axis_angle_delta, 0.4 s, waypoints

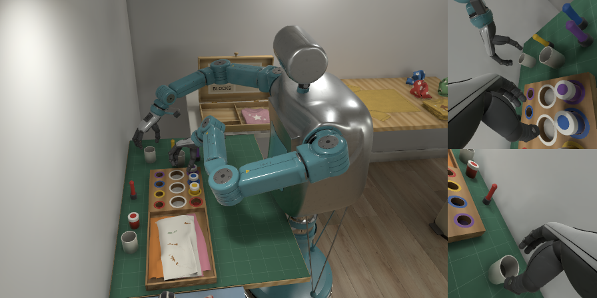R 619 -281 855, 0 0 -100, 88 47 0, 60, tips 15 9 124, 21 85 125, 4 85 125. L 488 -92 873, 24 25 -94, -73 69 0, 50, tips 15 -15 124, 21 -79 125, 4 -79 125. Base. Camera 517 932 1696, -15 -80 -59, -99 15 4

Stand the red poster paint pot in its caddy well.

right position: 0.0 0.0 0.0; gripper: 6.1; thumb: 0.0 0.0 0.0; index: 0.0 0.0 0.0; middle: 0.0 0.0 0.0
left position: 10.6 11.6 -0.5; rotation: -0.13 0.12 -0.98 7.6; gripper: 4.9; thumb: 0.0 -0.1 0.0; index: 0.0 0.0 0.0; middle: 0.0 0.0 0.0
base: 0.0 0.0 0.0
